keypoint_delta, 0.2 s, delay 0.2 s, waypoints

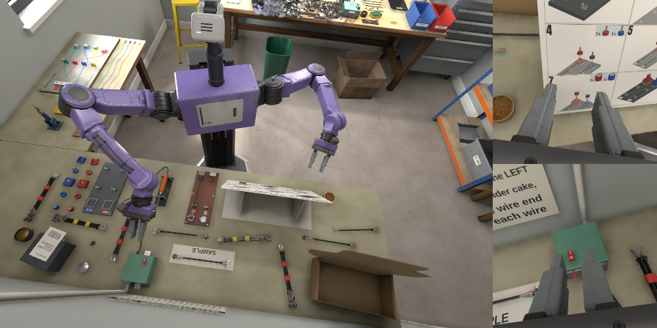R -348 869 164, -17 60 -78, -98 0 21, 20. L 358 880 468, -30 61 -74, -93 0 38, 40. Base. Camera 1057, 5 88 47, 100 -6 0

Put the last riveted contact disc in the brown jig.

R499498505501499500501499500 L499498504500500499501499500 B499500500
